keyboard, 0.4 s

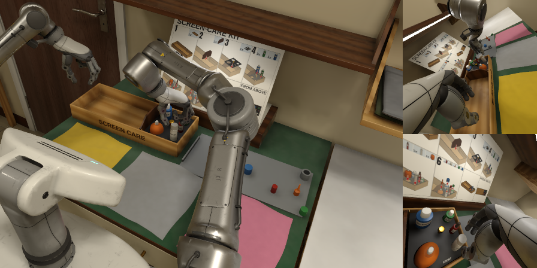R -30 676 842, 0 100 -1, 95 0 31, 36, tips 14 25 134, 26 77 136, 7 77 135, -11 44 71. L -349 610 947, 0 100 -1, -99 0 -12, 35, tips 14 -25 134, 25 -76 135, 7 -76 135, -11 -43 71. Base. Camera 800, 6 65 76, 100 -9 0

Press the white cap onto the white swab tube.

R> f6 w6 k3 e5
